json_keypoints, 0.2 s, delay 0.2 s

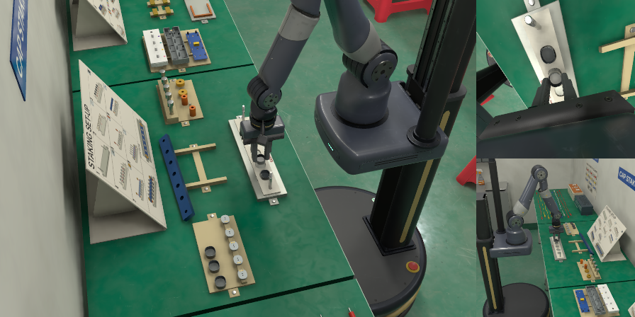R 369 54 852, 1 0 -100, 100 0 1, 25. Base. Camera 698 1082 1925, -18 -68 -71, -97 25 0
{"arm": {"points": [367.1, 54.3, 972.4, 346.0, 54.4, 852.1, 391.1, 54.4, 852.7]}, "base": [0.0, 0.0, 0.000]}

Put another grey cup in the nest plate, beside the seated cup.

{"arm": {"points": [366.3, 54.3, 970.5, 357.6, 54.1, 850.4, 377.6, 54.1, 850.6]}}
